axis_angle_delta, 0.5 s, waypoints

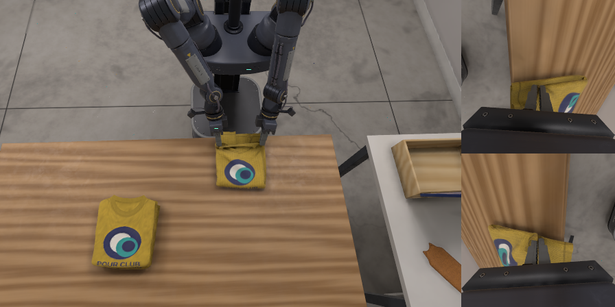R 520 -92 832, 49 12 -86, -87 0 -49, 2. L 523 86 832, 49 -12 -86, 87 -1 50, 5. Base. Camera 988 -138 1892, -36 8 -93, 6 100 6

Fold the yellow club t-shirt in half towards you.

right position: 0.7 0.0 1.3; rotation: -0.72 0.10 -0.68 0.1; gripper: 0.0
left position: 0.5 0.1 1.3; rotation: 0.82 0.42 0.40 0.1; gripper: 0.7
